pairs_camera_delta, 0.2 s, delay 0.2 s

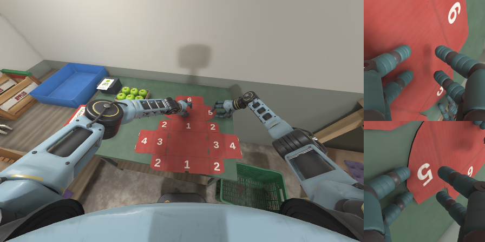R 218 -62 783, -60 20 78, -67 -65 -35, 32, tips 19 -24 131, 19 24 131, -19 24 131, -19 -24 131. L 34 -81 800, 44 -3 90, 46 -85 -25, 27, tips 19 20 131, 19 -23 131, -19 -23 132, -19 21 131. Base. Head 0 55. Camera 639, 0 -58 -82

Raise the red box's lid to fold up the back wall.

R: position x=-4 y=+4 z=+12 rotation rx=-1.0 ry=+2.1 rz=-1.6 grip=+1 thumb thumb_x=+0 thumb_y=+0 thumb_z=+0 index index_x=+0 index_y=+0 index_z=+0 middle middle_x=+0 middle_y=+0 middle_z=+0 ring ring_x=+0 ring_y=+1 ring_z=+0 | L: position x=+1 y=+11 z=+9 rotation rx=-0.4 ry=-0.1 rz=+0.0 grip=+29 thumb thumb_x=+0 thumb_y=+0 thumb_z=+1 index index_x=+0 index_y=-29 index_z=+1 middle middle_x=+0 middle_y=-33 middle_z=+0 ring ring_x=+0 ring_y=+0 ring_z=+0 | base forward=+0 left=+0 turn_left=+0.0
